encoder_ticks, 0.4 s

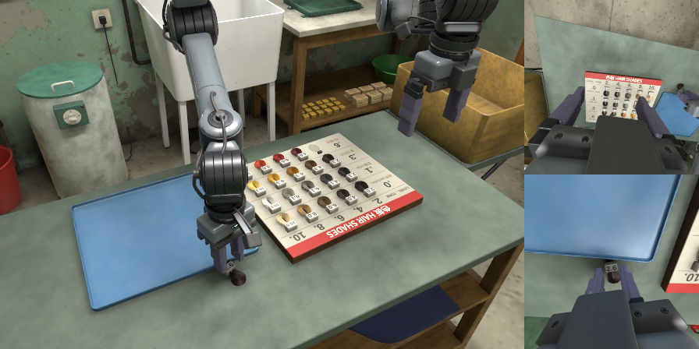R joints -13 -5 11 90 9 -76 143, 326 -298 838, 0 0 -100, -28 96 0, 31. L joints 4 0 -30 111 5 -115 26, 388 62 1082, 0 0 -100, 0 -100 0, 94. Torso joints 658. Base. Camera 821 -481 1461, -70 35 -62, 45 89 1
1898,1993,2168,3071,2153,1184,3678,31,2097,2047,1708,3316,2102,736,2338,94,658,0,0,2048

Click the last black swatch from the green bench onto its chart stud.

1905,1993,2169,3060,2154,1188,3678,31,2098,2046,1708,3315,2102,736,2338,94,658,0,0,2048
